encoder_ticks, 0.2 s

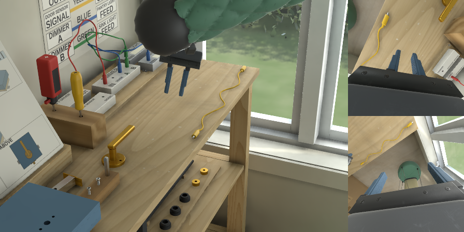R joints 127 19 -143 120 109 -42 76, 637 -68 341, 0 0 -100, 0 -100 0, 110. L joints 62 46 -90 102 56 -91 8, 712 286 97, 0 32 -95, 79 58 20, 30. Torso joints 882. Camera -252 1356 795, 59 -65 -48, -75 -66 -2
3488,2260,416,3413,3287,1571,2914,110,2754,2577,1030,3209,2691,1014,2139,30,882

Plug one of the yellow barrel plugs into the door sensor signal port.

3489,2260,417,3413,3288,1570,2913,110,2763,2567,978,3230,2712,901,2091,30,881
